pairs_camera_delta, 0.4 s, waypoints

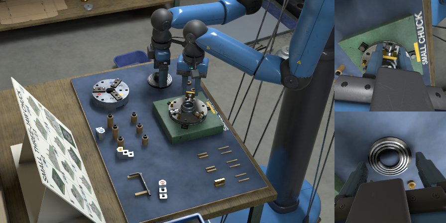R -25 -132 1970, -4 75 66, -18 -66 73, 94. L 77 -70 1824, -3 75 66, 99 13 -10, 29. Base. Camera 1250, 4 -75 -66

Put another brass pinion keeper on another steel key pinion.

R: position x=+0 y=+0 z=+0 | L: position x=-1 y=+7 z=+6 grip=-29 | base forward=+0 left=+0 turn_left=+0.0
